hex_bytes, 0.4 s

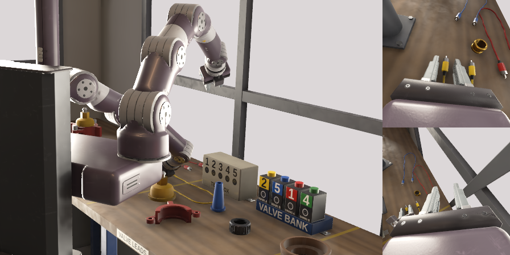R 88 286 1910, 1 57 82, 93 -32 21, 36. L -113 613 1891, -45 57 69, 84 0 55, 36. Base. Camera 631, 1 23 97, 100 -3 0

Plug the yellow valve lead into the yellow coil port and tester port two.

8018057FD800800800B587FA809808800800800FEA800800800
